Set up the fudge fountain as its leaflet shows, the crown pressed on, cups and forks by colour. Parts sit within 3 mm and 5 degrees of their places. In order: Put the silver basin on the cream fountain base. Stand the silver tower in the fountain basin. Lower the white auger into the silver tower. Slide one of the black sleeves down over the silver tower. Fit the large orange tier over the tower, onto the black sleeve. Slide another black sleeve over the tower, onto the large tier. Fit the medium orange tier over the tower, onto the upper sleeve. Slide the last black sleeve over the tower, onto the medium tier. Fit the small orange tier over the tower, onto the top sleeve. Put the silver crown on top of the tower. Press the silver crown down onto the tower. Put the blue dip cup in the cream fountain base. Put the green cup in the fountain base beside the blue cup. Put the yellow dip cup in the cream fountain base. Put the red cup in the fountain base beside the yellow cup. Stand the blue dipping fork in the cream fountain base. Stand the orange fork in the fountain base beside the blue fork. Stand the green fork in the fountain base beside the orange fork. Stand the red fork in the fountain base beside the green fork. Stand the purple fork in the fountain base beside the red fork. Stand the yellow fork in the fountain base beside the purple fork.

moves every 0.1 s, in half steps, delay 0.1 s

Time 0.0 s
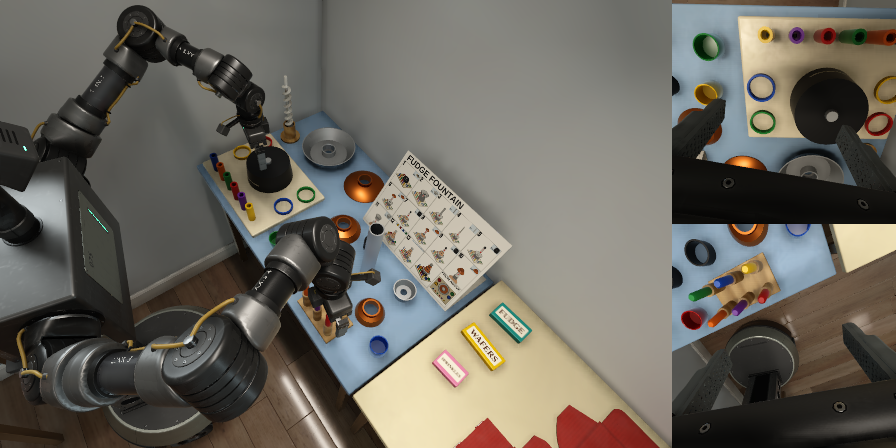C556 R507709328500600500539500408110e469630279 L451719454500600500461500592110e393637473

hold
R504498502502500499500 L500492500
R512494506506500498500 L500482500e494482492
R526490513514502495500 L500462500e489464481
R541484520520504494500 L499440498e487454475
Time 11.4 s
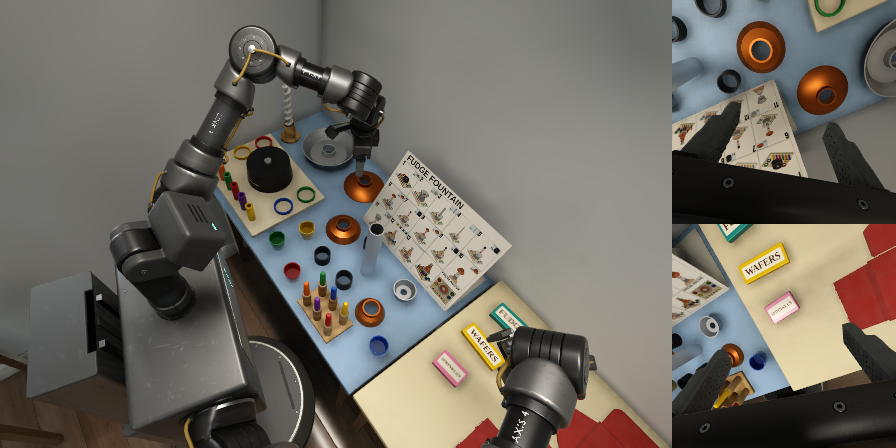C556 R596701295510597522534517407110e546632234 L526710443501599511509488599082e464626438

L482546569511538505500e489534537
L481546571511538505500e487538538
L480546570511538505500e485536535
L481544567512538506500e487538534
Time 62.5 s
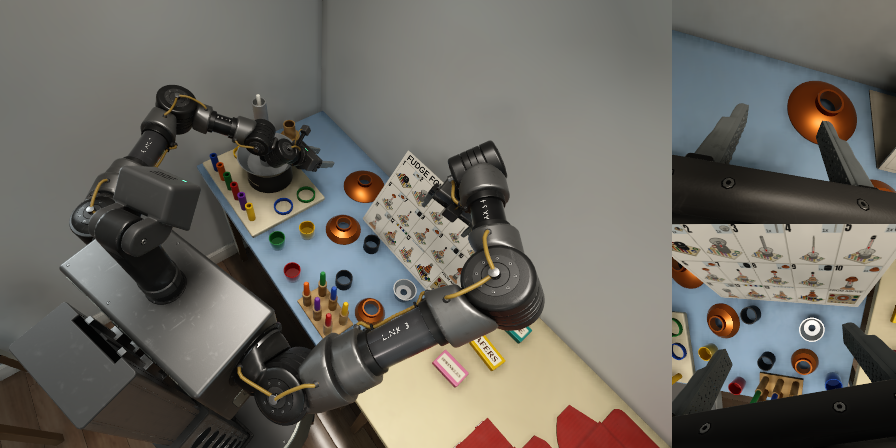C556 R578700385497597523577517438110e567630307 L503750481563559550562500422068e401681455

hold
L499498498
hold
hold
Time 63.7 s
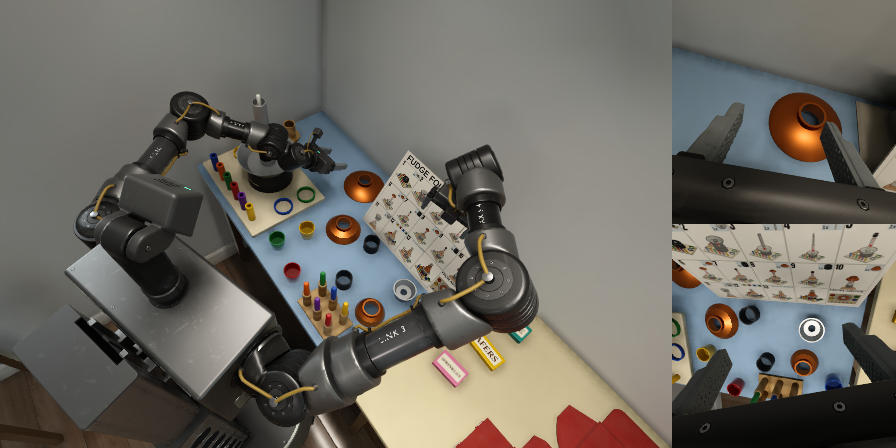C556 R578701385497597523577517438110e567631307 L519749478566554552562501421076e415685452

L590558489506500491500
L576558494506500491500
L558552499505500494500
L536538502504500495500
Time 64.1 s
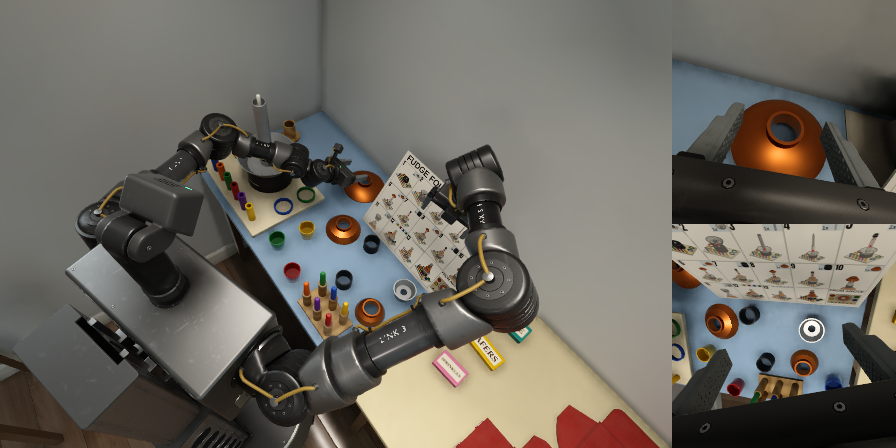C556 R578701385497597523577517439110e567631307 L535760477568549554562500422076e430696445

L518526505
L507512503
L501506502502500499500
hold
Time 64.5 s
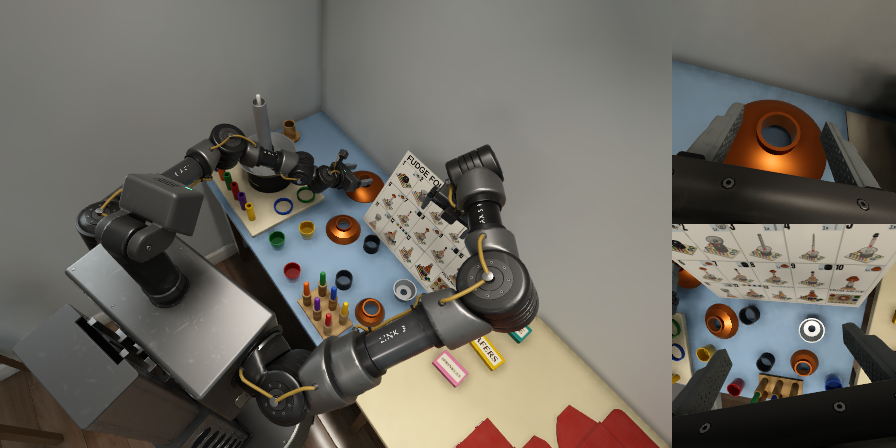C556 R578701385497597523577517439110e567631307 L538764477569547555562500422076e432700442

hold
hold
L505512504
L510524508
L517540510
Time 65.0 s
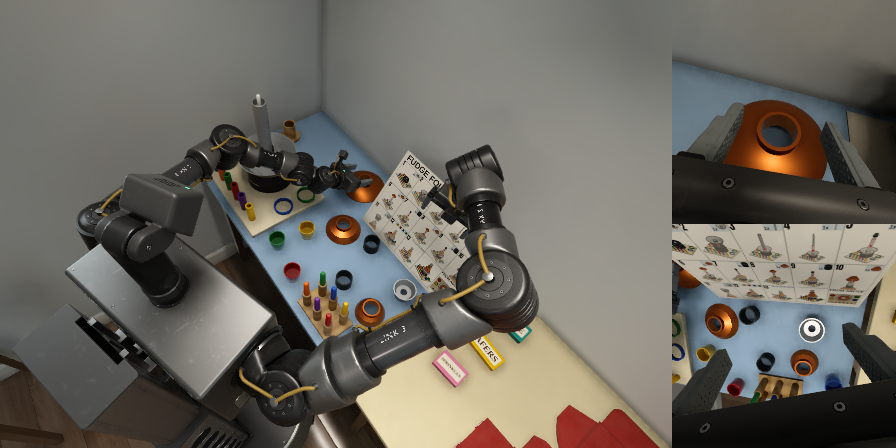C556 R578701385497597523577517439110e567631307 L538766478569547555562500422076e434702441

L520546515
L518542512
L510526508
L504510502
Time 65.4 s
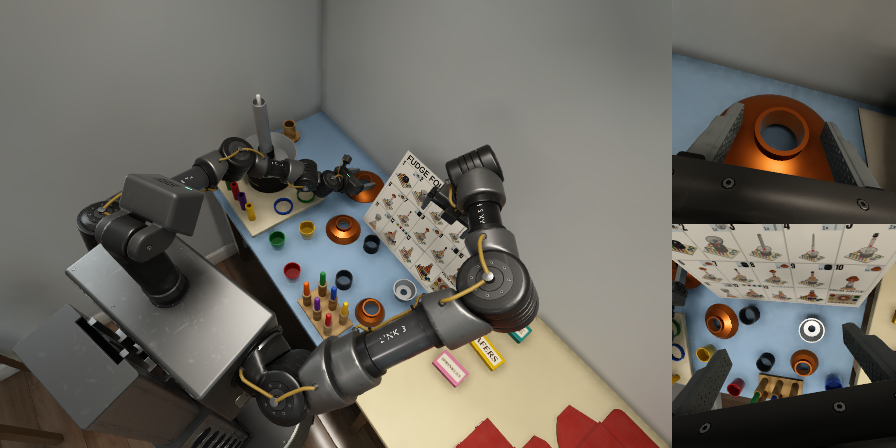C556 R578701385497597523577517438110e567631307 L542774480569547555562500421076e439709436

hold
hold
L500500500500500500468
hold
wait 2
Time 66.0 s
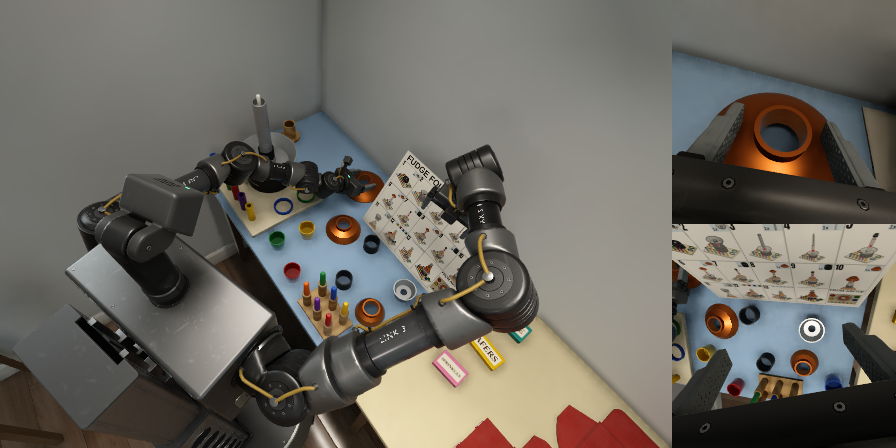C556 R578701385497597523577517439110e567631307 L542775481569547555562500422076e439709436

hold
hold
hold
hold
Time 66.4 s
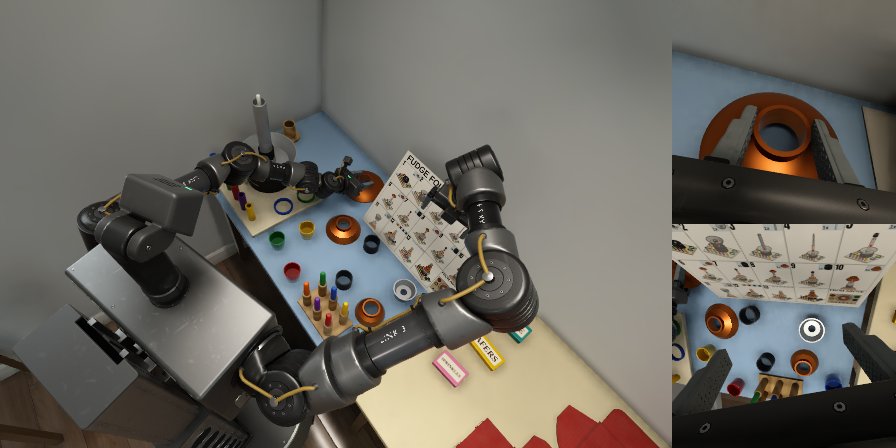C556 R578701385497597523577517439110e567631307 L542775481569547555562500422052e439709436

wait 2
L500486500
L497466499e493468515
L485434503500498500500
L471412503500496500500
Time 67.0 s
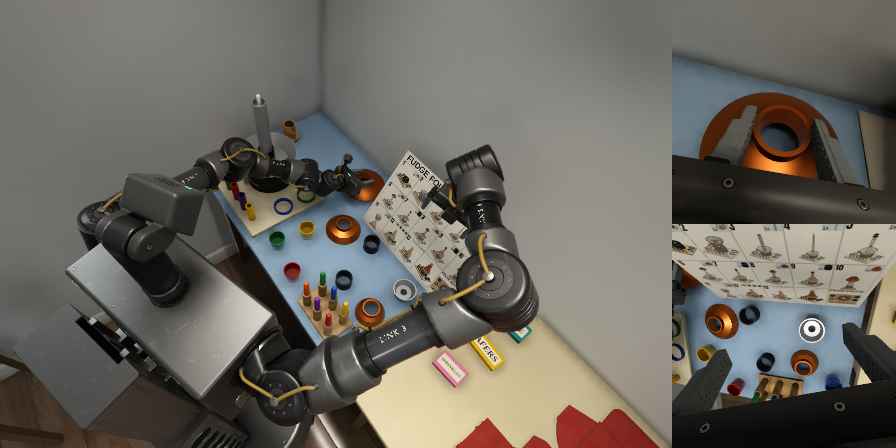C556 R578701385497597523577517439110e567631307 L541769481569547555562500422052e437703439

L456396504500494500500
L447392505500494500500
L443388505500494500500
L441390507e436422534
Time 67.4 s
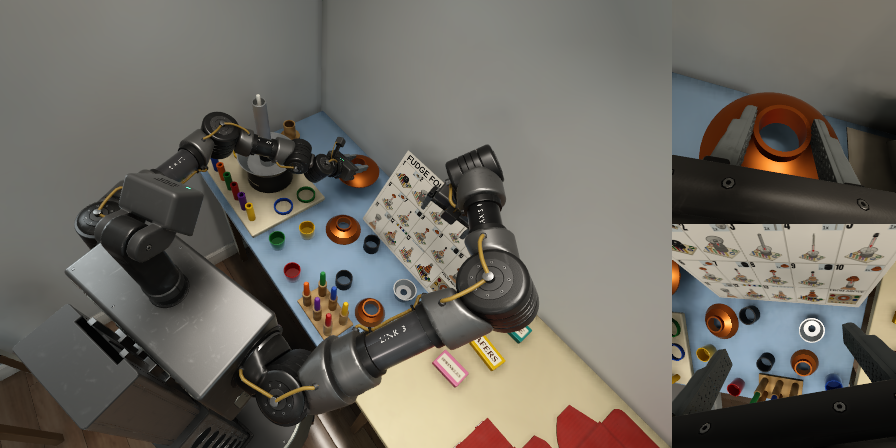C556 R578701385497597523577517439110e567631307 L531748482567547558565501424052e425688448

L440394505500496500500e441424527
L437392507500494500500
L436394506500492500500
L434392507
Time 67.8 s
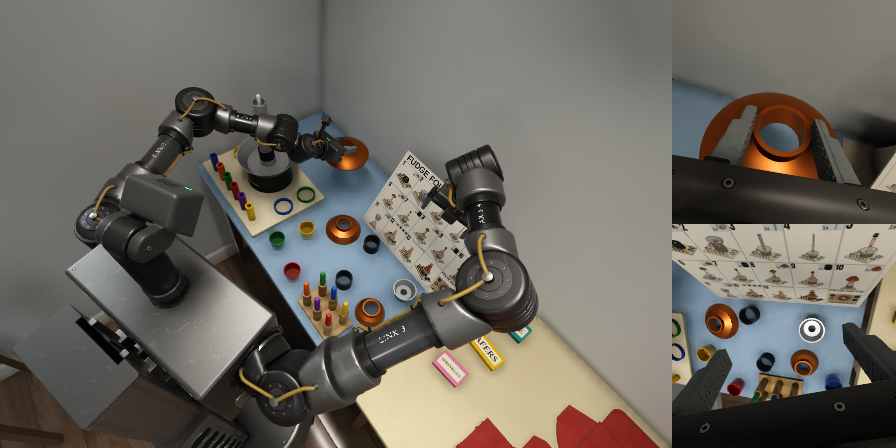C556 R578701385497597523577517439110e566632307 L519727483564547560568500427052e413674452

L431394506500494500500
L431396506500494500500
L430398507500492500500e444434497
L430398507e442432494
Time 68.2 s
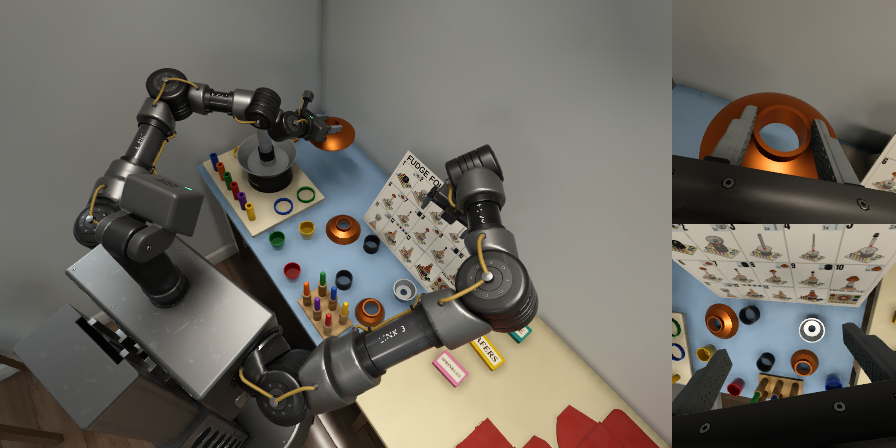C556 R578701385497597523577517439110e566632307 L505706484562547563571500430052e401662453

L429398506500494500500
L426400505500494500500
L424402506500492500500
L422404507
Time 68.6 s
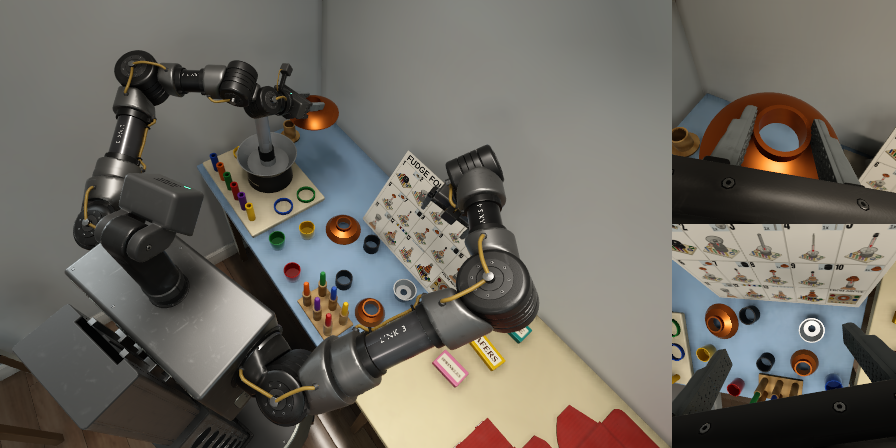C556 R578701385497597523577517439110e567631307 L491686485560547565574500432052e388650451

L418404508500494500500
L414410506498494501500
L410414507500492500500e431462475
L408424508500492500500e426470474
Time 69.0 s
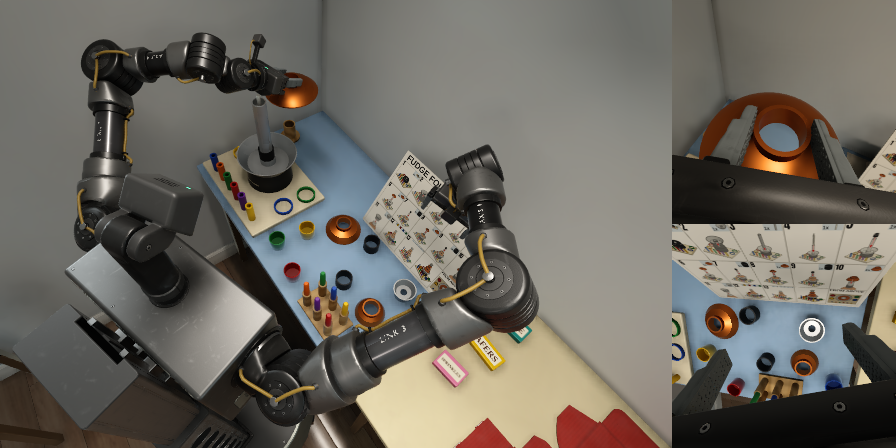C556 R578701385497597523577517439110e567632307 L474668486557547568576500435052e375642447

L408446508500494500500
L414476506500496500500
L430520507500496500500
L449558506500496500500
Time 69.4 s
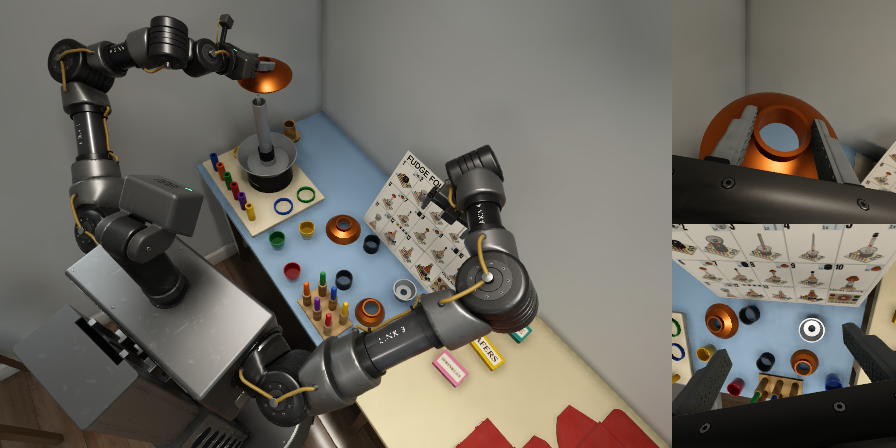C556 R578701384497597523577517439110e566632307 L457663487555547569579500438052e360643444

L471586503500496500500
L488592501500496500500
L497578499e495532511
L501560497e496524508
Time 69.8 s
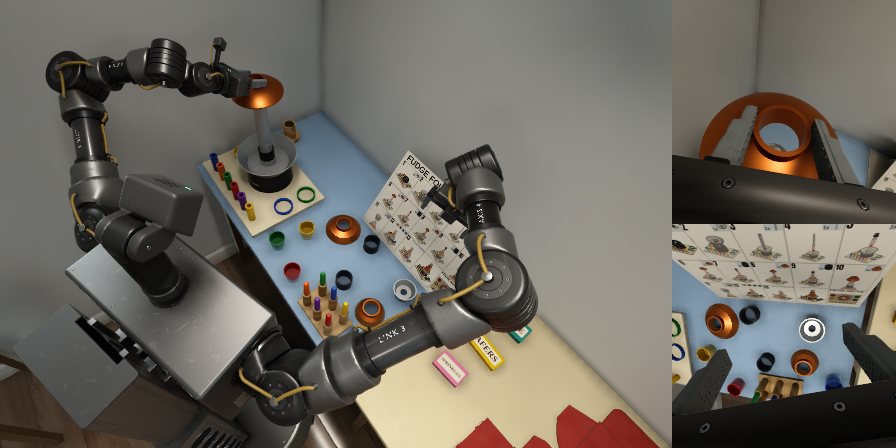C556 R578701385497597523577517439110e566632307 L453680488553547571580500440052e356652446

L501538497e496516505
L499524498
L500512500
hold
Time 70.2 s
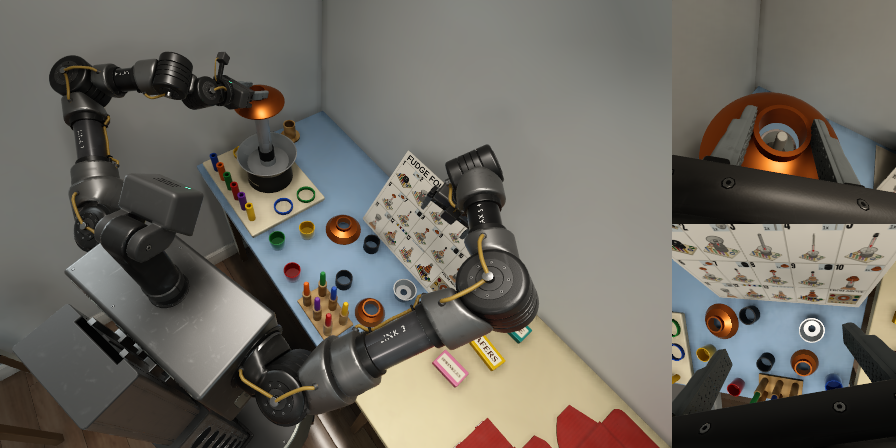C556 R578701385497597523577517439110e567631307 L453686488553547571580500440052e355655447

hold
hold
L499496498
hold
hold
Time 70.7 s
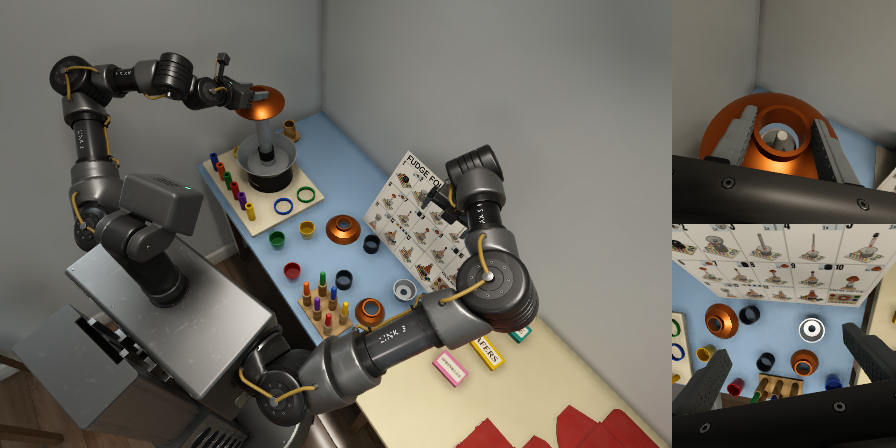C556 R578701385497597523577517439110e567631307 L453686488553547571580500440052e355655447

L499496498
hold
hold
hold
L500506500
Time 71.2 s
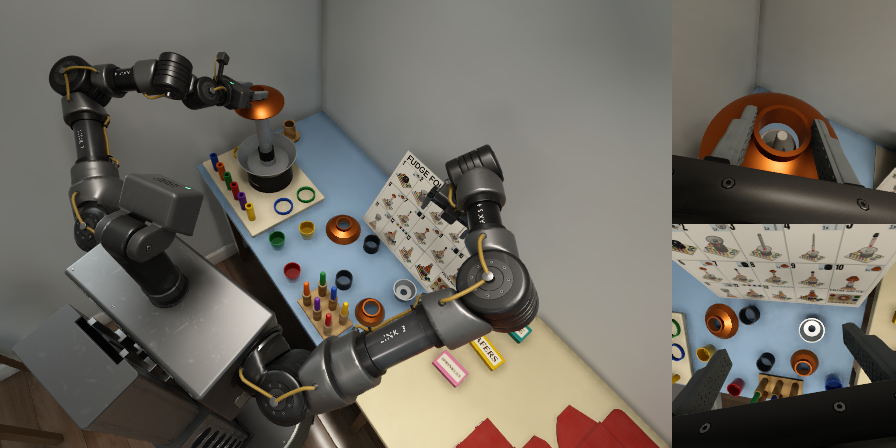C556 R578701385497597523577517439110e567631307 L453686488553547571580500440052e355654447

L501512497
L501520497
L501528497
L500548500
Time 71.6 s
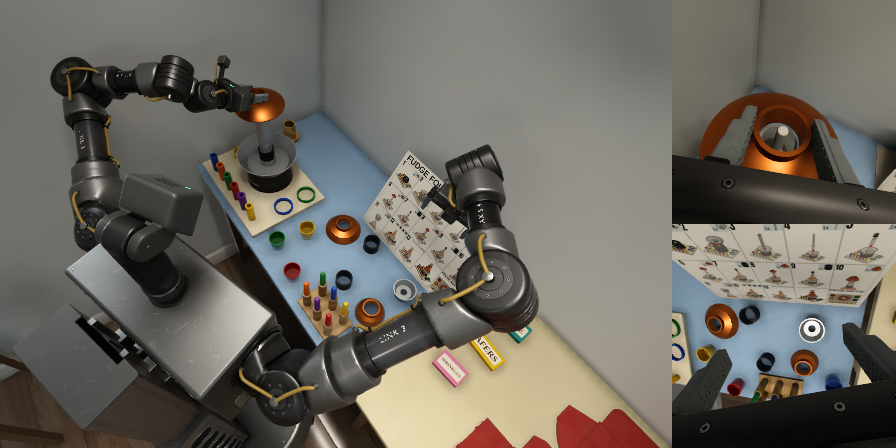C556 R578701385497597523577517439110e567631307 L453689487553547571580500440052e355656447

L500568500
L498588501
L497602499e491554508
L499610498e490560507
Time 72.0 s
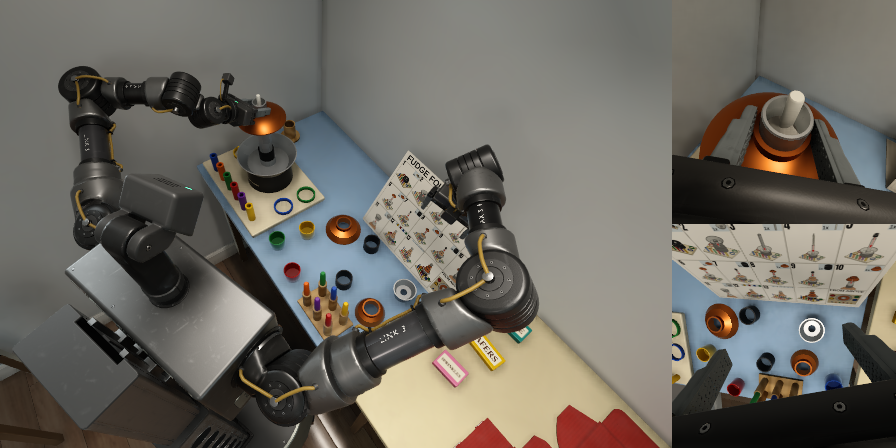C556 R578701385497597523577517439110e567632307 L453706488553547571580500440052e354666449

L499608498e489564505
L499602498e489564505
L497588499
L499572498
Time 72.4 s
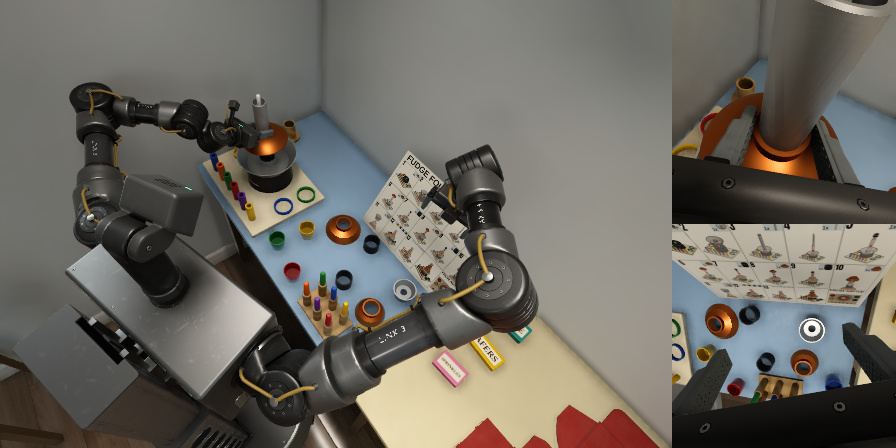C556 R578701385497597523577517439110e567631307 L453727488552547571580500440052e353678450

L499558498
L500538500
L500522500
hold
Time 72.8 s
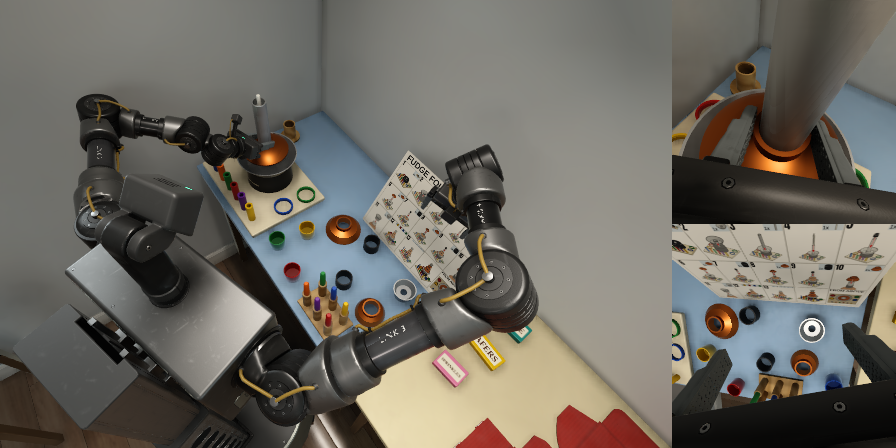C556 R578701385497597523577517439110e567632307 L453736488553547571580500440052e352684450

L499502498
hold
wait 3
L502500499
hold
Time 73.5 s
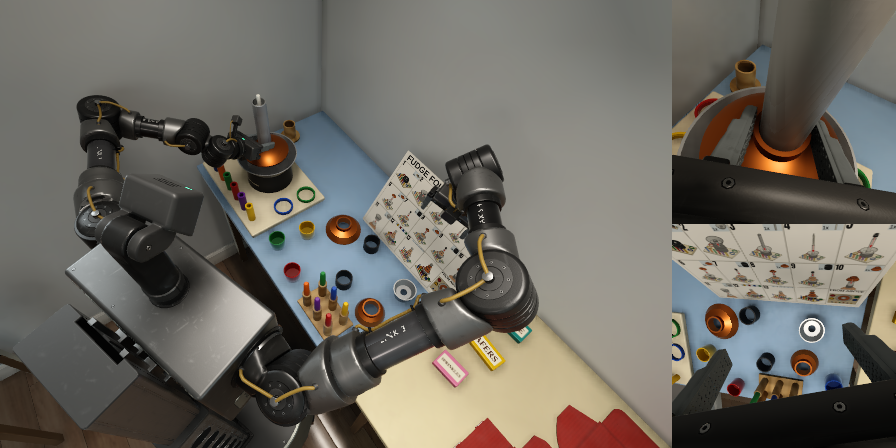C556 R578701385497597523577517439110e567632307 L453736488553547571580500440052e352685450

hold
hold
L500500500500500500515
hold
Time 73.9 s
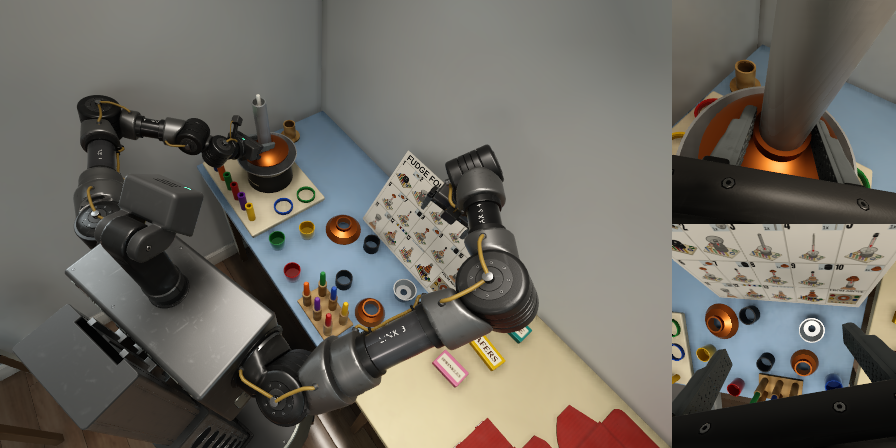C556 R578701385497597523577517439110e567632307 L453737488553547571580500440053e352685450

hold
hold
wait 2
L497496495
L491490487
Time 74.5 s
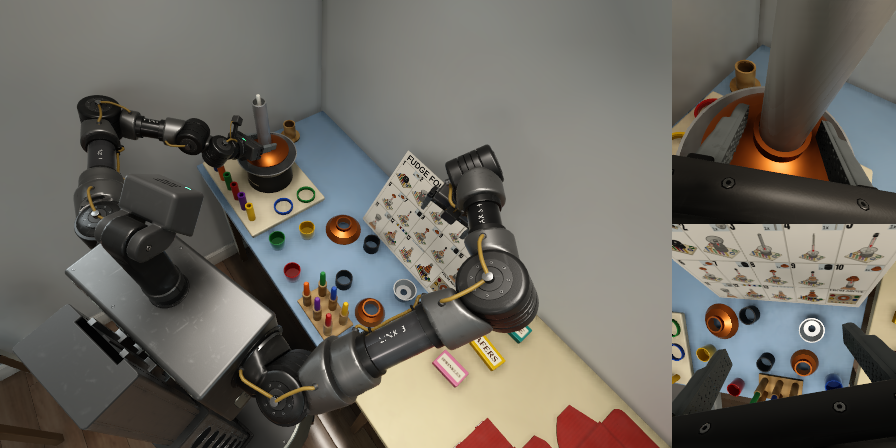C556 R578701385497597523577517439110e567632307 L453737488553547571580500440067e352685450

L483478475
L474468462
L481468452498504501503
L504480446498508504500
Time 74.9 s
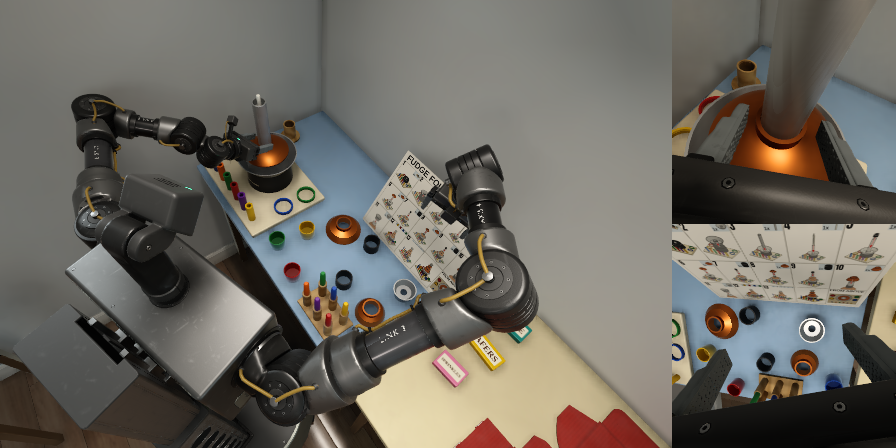C556 R578701385497597523577517439110e567632307 L449732482553547571580500440067e348681448

L537496438495512506500e558464521
L564512431494516509500e593464533
L581520427494518509500e614468531
L587526425494520509500e620478526
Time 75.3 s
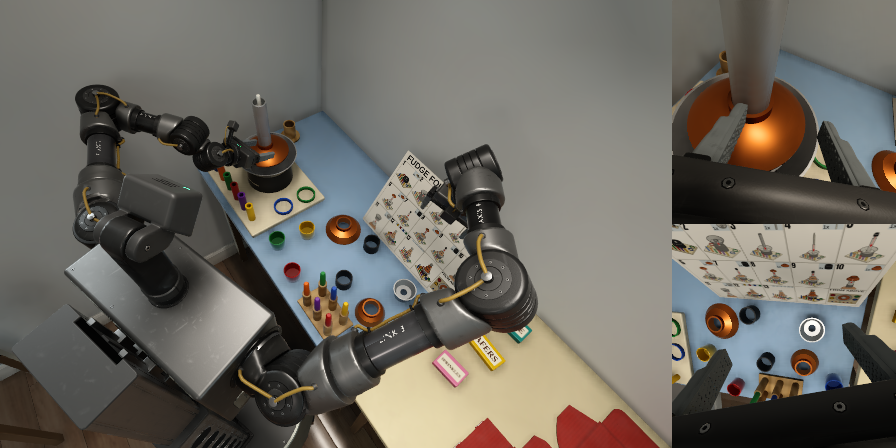C556 R578701385497597523577517438110e567631307 L457732469557551564574502433070e364675453

L589526429496520508500e622486518
L590530430495520506500e614498511
L591532432495522506500e605506508
L591532432496522505500
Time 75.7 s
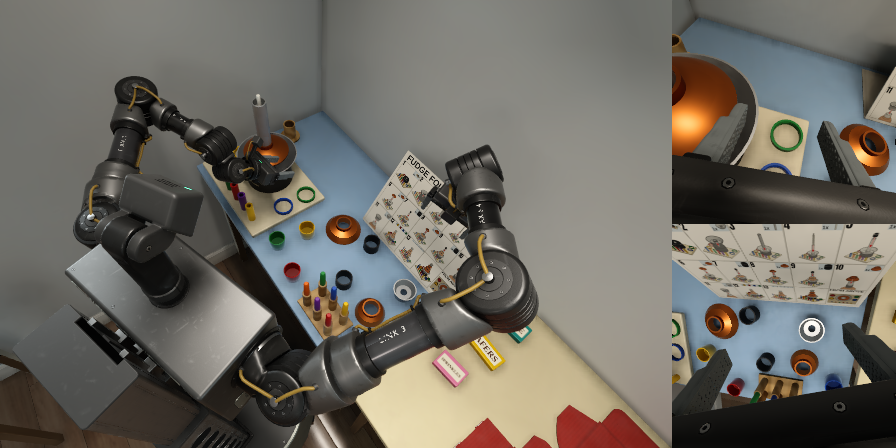C556 R578701385497597523577517439110e567632307 L475737454563556554564502423070e387674456

L591532435496522505500
L591532435495522503500
L590532437497522502500e575532492
L590534437498522501500e572536489
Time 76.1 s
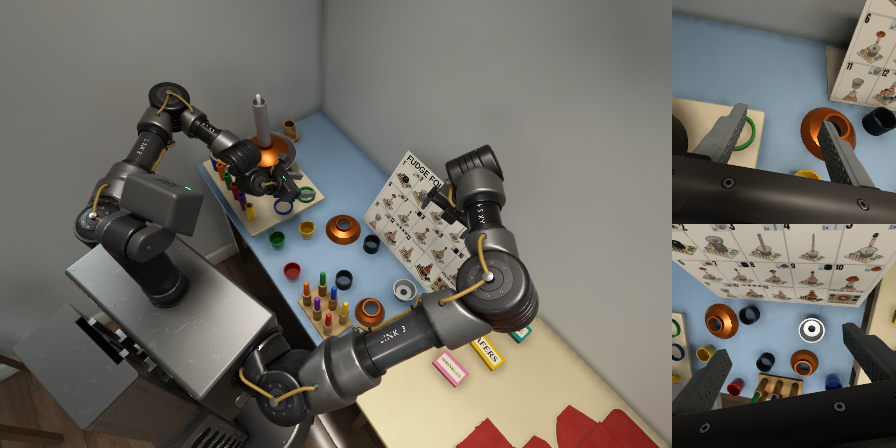C556 R578701385497597523577517439110e567632307 L494744441568560542551502414070e404680454

L592534439498522501500e569538484
L592536439497522499500e564542480
L592536439497524499500e560544478
L590540440499524498500e561542475
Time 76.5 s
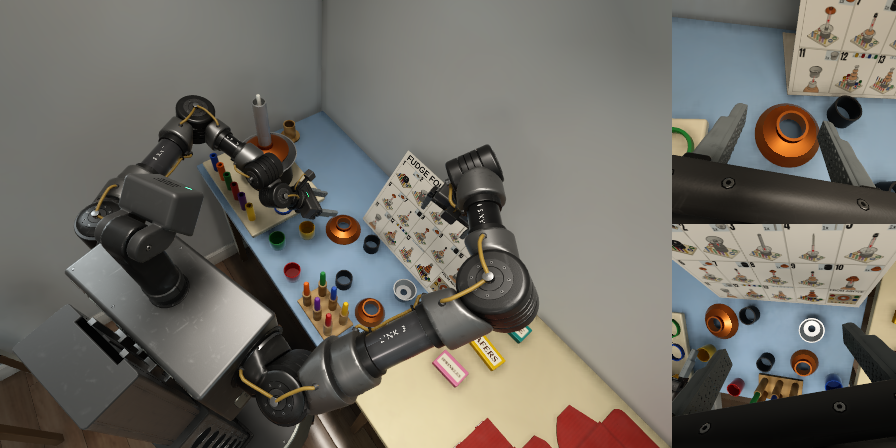C556 R578701385497597523577517439110e567632307 L513751429573561531538501407070e418688450

L591540442499522498500
L589542446499522496500
L582540453499520496500
L567538463499516496500
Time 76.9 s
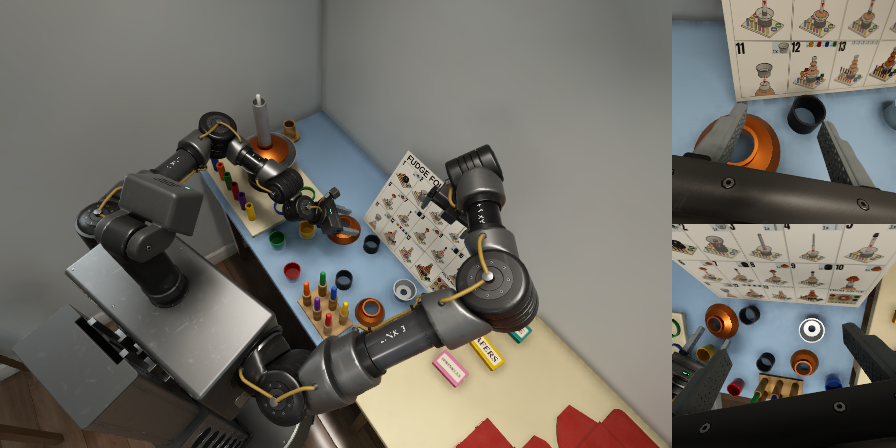C556 R578701385497597523577517439110e567632307 L531760417578560518523500403070e431696444

L549532476501512497500
L530524487501510497500
L514514495
L504506499
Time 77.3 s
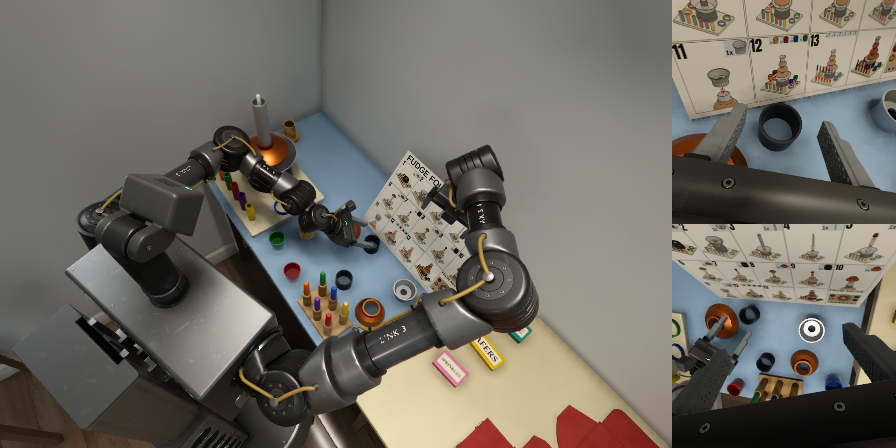C556 R578701385497597523577517439110e567631307 L540766412580559512515500401070e436701440

hold
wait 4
L498500501
hold
hold
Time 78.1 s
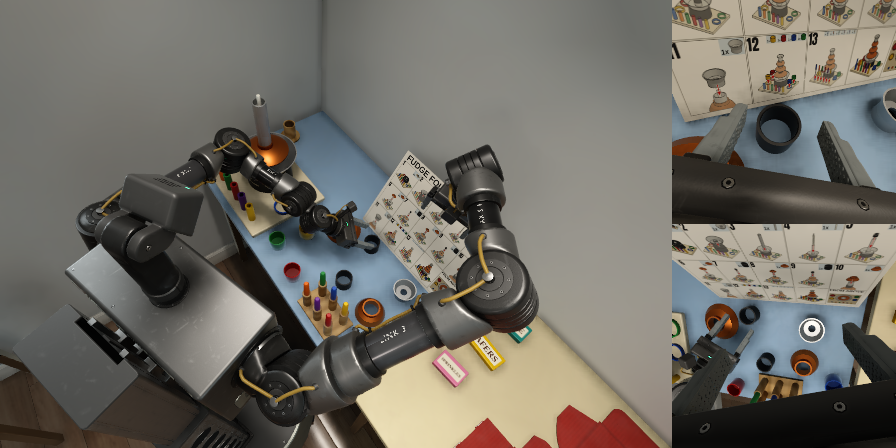C556 R578701385497597523577517439110e567632307 L540766412580559512514500401070e436701440

L500500500
hold
L501502502
L506514501
L513526501
L518542502
L522550504
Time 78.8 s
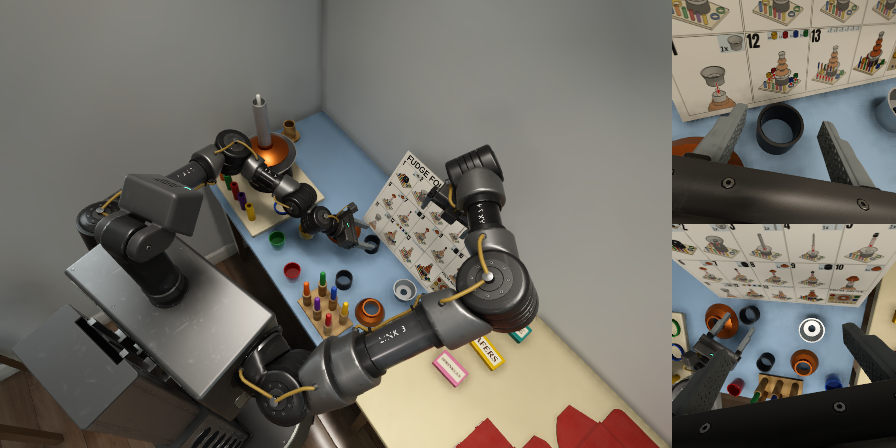C556 R578701385497597523577517439110e567631307 L542770413580559512514500401070e437704438

L518544502
L513526501
L506512501
L500504500
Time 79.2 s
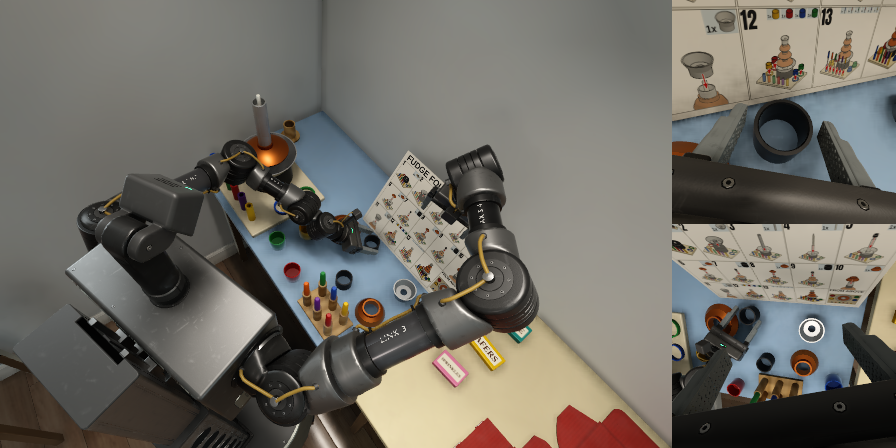C556 R578701385497597523577517439110e567631307 L546777413580559512514500401070e439709435

hold
L500498500500500500475
hold
L500500500
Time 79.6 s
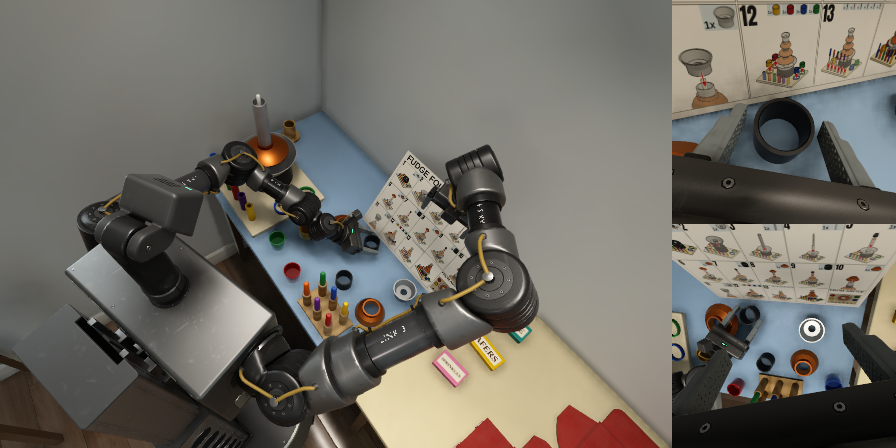C556 R578701385497597523577517439110e567632307 L546778413580559512514500401064e439709435

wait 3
L500500500500500500492
hold
hold
L498486501
L495468503500498500500e500472510
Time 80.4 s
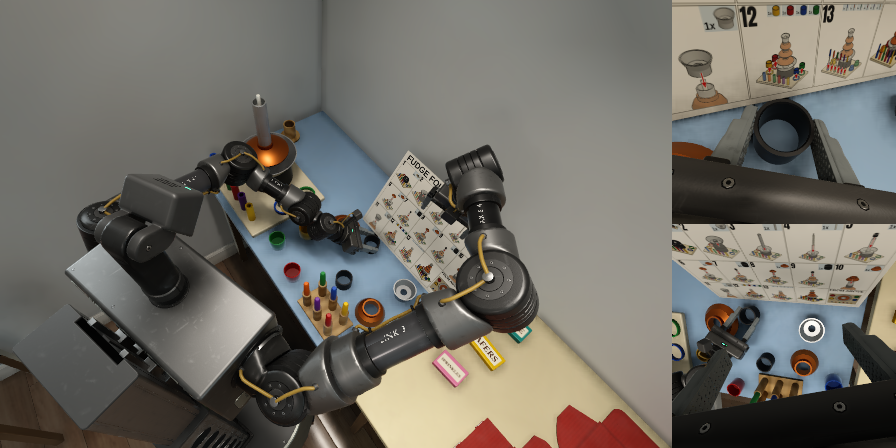C556 R578701385497597523577517439110e567632307 L546777413580559511514500401052e439708436

L483440514500494500500
L467422526500488500500
L451410541500484500500
L443406547500484500500
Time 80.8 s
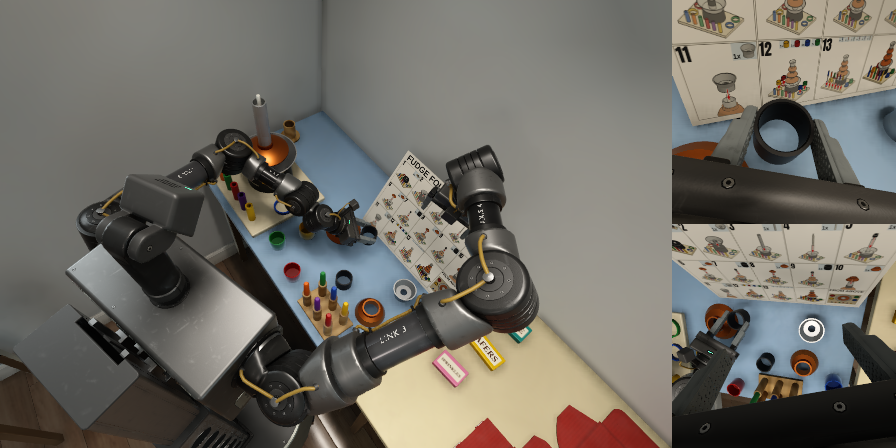C556 R578701384497597523577517439110e567632307 L540763418579559517521500402052e435699441

L439406552500484500500
L437408553500482500500
L435410554500482500500e451424527
L434410556500482500500e450420522
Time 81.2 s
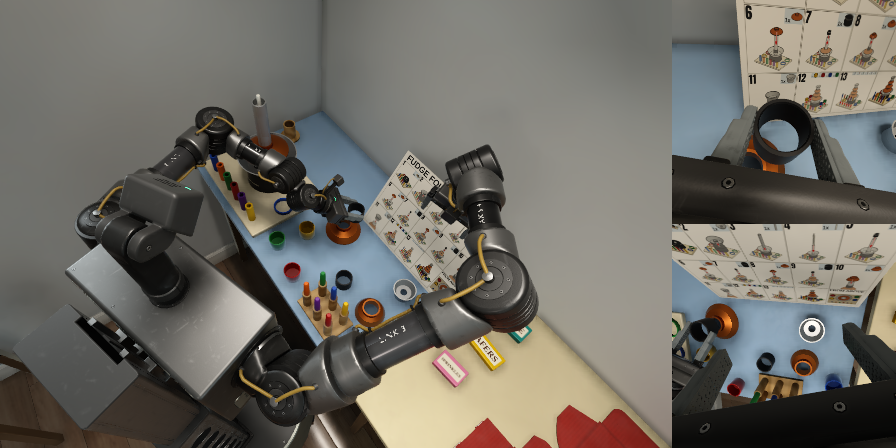C556 R578701385497597523577517439110e567632307 L527745428577558526532500405052e424685448

L431410555501482502500e449424518
L431414555499482503500e446428513
L432414557500482500500e444426510
L431416558500482500500
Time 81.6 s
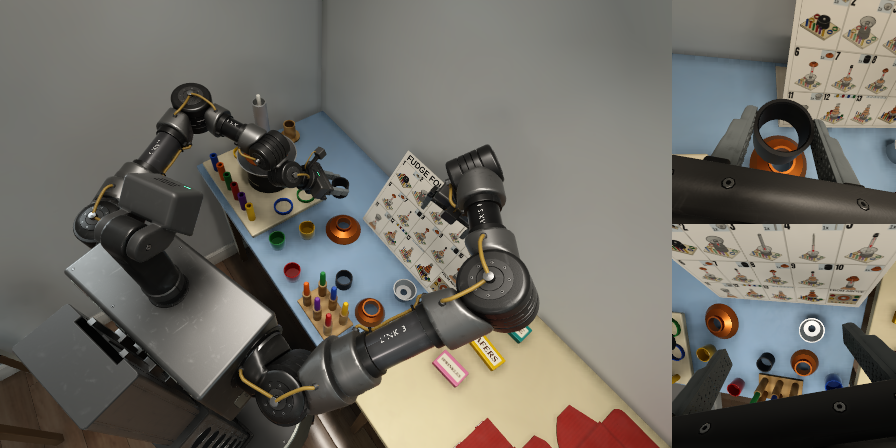C556 R578701385497597523577517439110e567632307 L513727439573559535543500410052e413671452

L431416558500482500500
L428416557499482503500
L428418557499482503500
L427418560500482500500
